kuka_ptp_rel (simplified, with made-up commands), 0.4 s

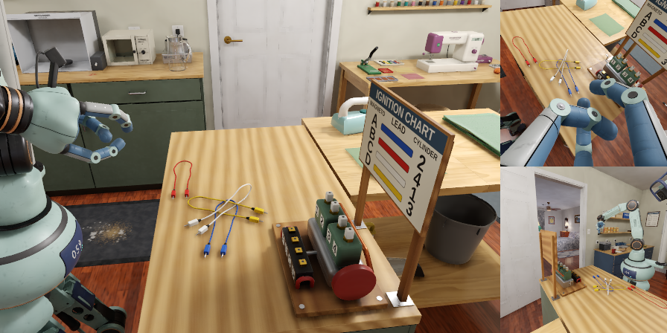R joints 70 5 109 58 98 -21, 303 -226 1264, 63 60 -50, 58 -78 -22, 26, tips 0 28 103, 15 8 147, -15 8 147. Torso joints 292. Base. Camera 452 -806 1514, 11 86 -50, 99 -13 -1

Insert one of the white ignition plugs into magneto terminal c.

PTP_REL {A1 -13.44, A2 1.71, A3 -1.56, A4 -12.18, A5 -6.25, A6 -3.11}
GRIP(25.3)
